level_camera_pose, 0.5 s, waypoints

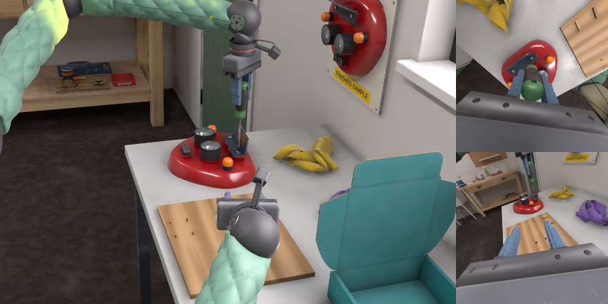R 53 645 1019, -4 26 96, 100 1 4, 50. L 57 615 1457, 2 100 -1, -56 1 -83, 32. Camera 1608, 2 47 88, 100 -4 0
R513661505496526596600501504050 L514654614502600499444501417032

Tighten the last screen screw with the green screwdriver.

R513661505496527596600501504050 L514654614503600498429500430000
